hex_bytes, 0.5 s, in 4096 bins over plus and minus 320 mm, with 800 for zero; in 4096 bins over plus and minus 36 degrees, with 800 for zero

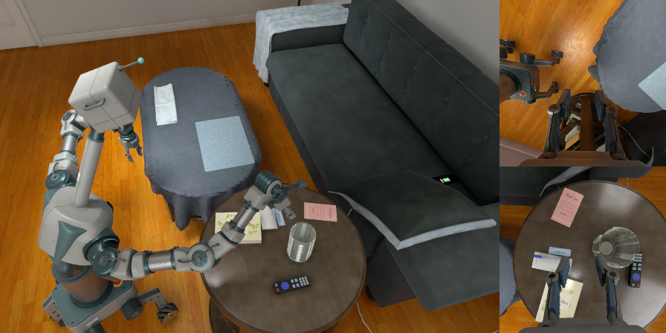R 154 1058 711, 40 90 15, 34 1 -94, 45. L -535 1208 1113, 0 100 0, 64 0 77, 42. Base. Camera 1521, 1 75 66, 100 -1 0

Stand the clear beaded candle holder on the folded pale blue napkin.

80080080080080080087B8008008008008008009027A75E8864
